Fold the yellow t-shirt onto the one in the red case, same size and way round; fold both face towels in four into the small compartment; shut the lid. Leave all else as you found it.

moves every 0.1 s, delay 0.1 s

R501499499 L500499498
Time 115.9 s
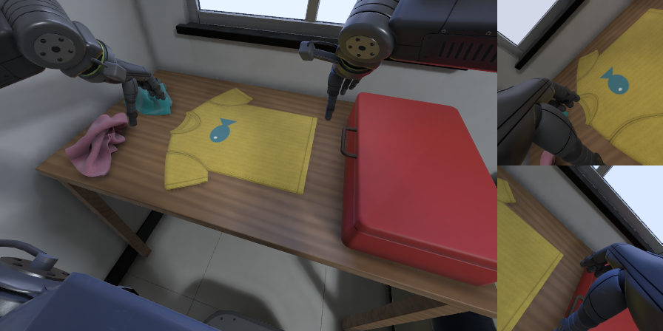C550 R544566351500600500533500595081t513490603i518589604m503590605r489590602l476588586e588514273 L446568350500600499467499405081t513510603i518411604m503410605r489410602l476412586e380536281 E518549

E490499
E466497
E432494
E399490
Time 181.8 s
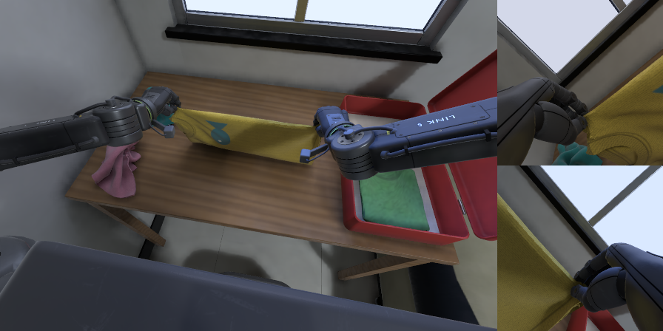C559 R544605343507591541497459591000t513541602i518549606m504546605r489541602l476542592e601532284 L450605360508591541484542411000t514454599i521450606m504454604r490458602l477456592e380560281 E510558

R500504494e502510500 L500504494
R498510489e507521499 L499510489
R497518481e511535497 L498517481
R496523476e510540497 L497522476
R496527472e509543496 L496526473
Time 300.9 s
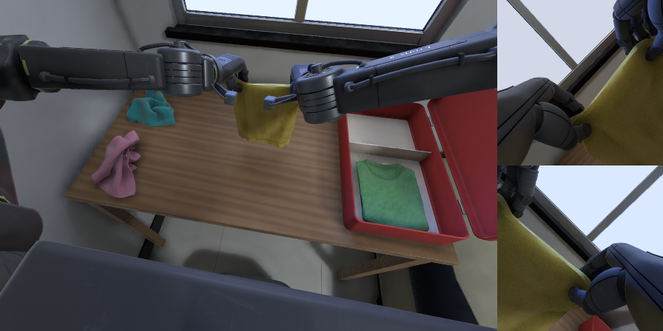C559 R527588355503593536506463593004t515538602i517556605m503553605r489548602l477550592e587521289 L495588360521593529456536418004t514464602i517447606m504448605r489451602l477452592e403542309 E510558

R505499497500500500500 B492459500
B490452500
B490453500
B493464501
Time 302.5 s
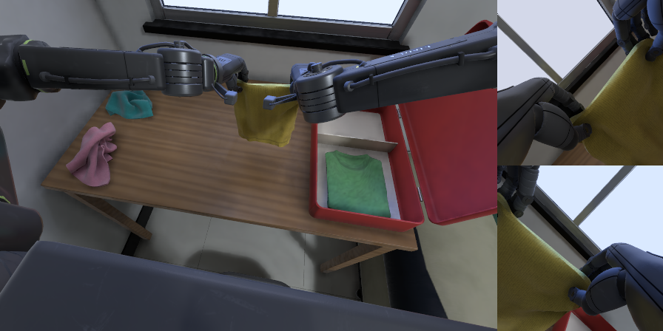C559 R527588355503593536506464593004t515538602i517556605m503553605r489548602l477550592e587521289 L495587361521593529455536418004t514464602i517447606m504448605r489451602l477452592e403542309 E510558

E464500
E431500
E403500
E393500
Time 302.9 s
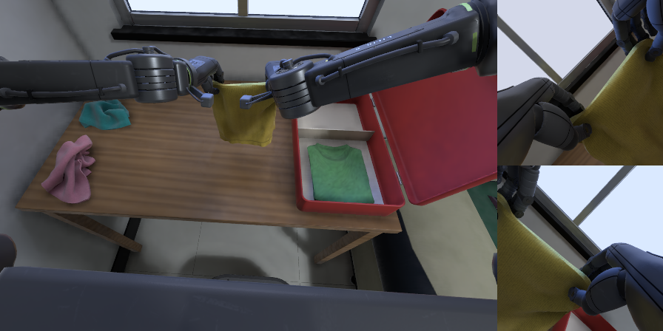C559 R507588358497593536491464593004t515538602i517556605m503553605r489548602l477550592e576521303 L474587358515593532469536412004t514464602i517447606m504448605r489451602l477452592e392542293 E501558

E405500
E436500
hold
hold
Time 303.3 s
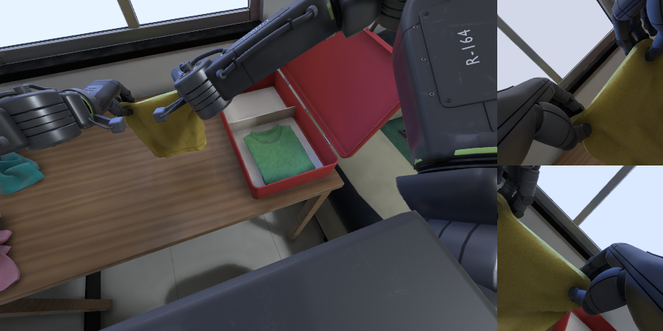C559 R461588352485593533458464583004t515538602i517556605m503553605r489548602l477550592e545521326 L431587341503593536503536407004t514464602i517447606m504448605r489451602l477452592e377542250 E480558

hold
hold
hold
hold
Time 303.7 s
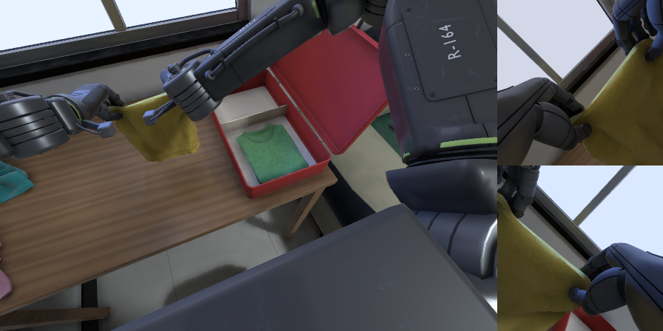C559 R458588351484593532456464582004t515538602i517556605m503553605r489548602l477550592e543521328 L428587339502593536506536407004t514464602i517447606m504448605r489451602l477452592e377542247 E478558

hold
R505495504 L505495503
R510490508 L509490508
R517484515 L516483515
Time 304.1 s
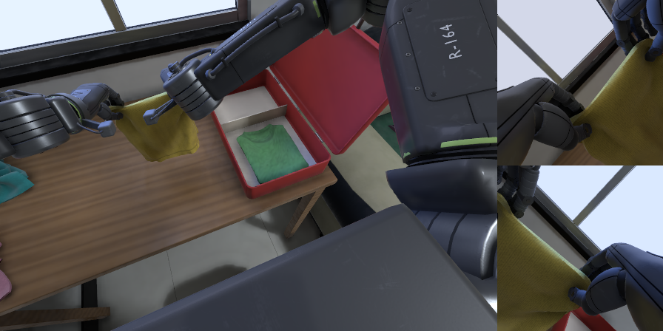C559 R459587352484593533456464582004t515538602i517556605m503553605r489548602l477550592e543521328 L428587340502593536506536407004t514464602i517447606m504448605r489451602l477452592e377542247 E478558

R522480519 L521480519500501500500
R527478523501501501500e531490494 L525478522
R530479523 L528479523
R533483522 L532483522e522487532
